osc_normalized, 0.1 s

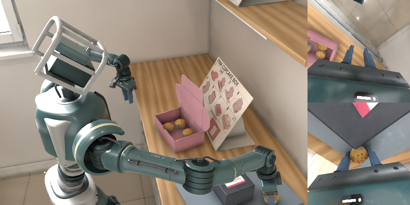R 552 -500 33, 18 -15 -97, 61 79 0, 50. L 354 240 156, 5 1 -100, -17 99 0, 30. Base. Camera -154 -966 984, 40 74 -55, 86 -51 -7

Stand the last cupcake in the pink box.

[0.001, 0.001, 0.011, 0.000, 0.000, 0.000, 0.11, 0.000, 0.000, 0.000, 0.000, 0.000, 0.000, 0.45, 0.000, 0.000, 0.000]
